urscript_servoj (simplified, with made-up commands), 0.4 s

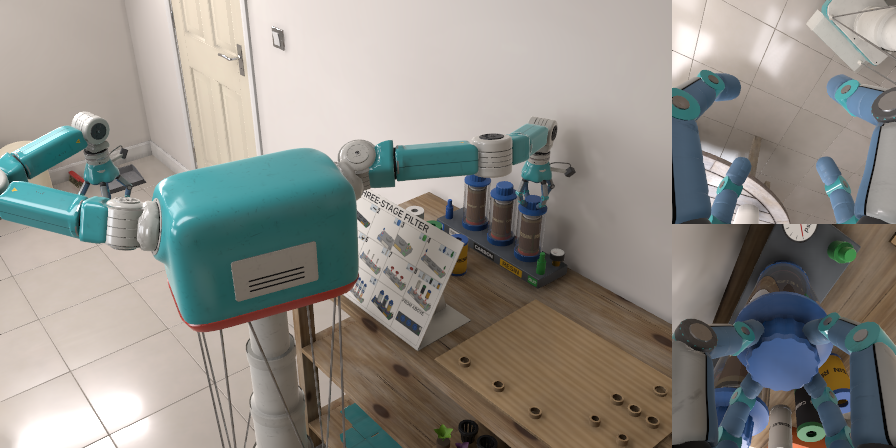R joints 116 137 -133 64 -82 80 39, 69 -813 219, 0 0 -100, 4 100 0, 41, tips 0 -27 122, 26 0 122, 0 27 122, -28 0 122. L joints 76 79 -53 125 -74 98 -31, 355 294 347, 0 0 -100, -9 -100 0, 80, tips 0 46 123, 47 0 123, 0 -47 123, -46 0 123. Torso joints 583. Base. Camera -1408 338 1259, 80 -30 -52, -38 -92 -5
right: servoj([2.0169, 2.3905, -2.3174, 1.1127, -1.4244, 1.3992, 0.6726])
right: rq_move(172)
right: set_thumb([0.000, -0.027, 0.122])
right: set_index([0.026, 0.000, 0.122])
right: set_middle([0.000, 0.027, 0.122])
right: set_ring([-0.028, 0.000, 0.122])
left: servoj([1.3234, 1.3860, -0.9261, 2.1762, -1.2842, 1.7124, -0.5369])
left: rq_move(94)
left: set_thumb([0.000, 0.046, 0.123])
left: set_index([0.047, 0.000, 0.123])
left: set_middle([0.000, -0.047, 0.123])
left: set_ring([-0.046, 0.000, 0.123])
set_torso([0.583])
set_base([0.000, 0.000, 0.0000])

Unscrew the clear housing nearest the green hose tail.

right: servoj([2.0065, 2.3874, -2.3140, 1.1158, -1.4148, 1.3971, 0.3525])
right: rq_move(170)
right: set_thumb([0.000, -0.029, 0.122])
right: set_index([0.028, 0.000, 0.122])
right: set_middle([0.000, 0.029, 0.122])
right: set_ring([-0.030, 0.000, 0.122])
left: servoj([1.3223, 1.3871, -0.9260, 2.1765, -1.2844, 1.7115, -0.5381])
set_base([0.000, 0.000, -0.0003])
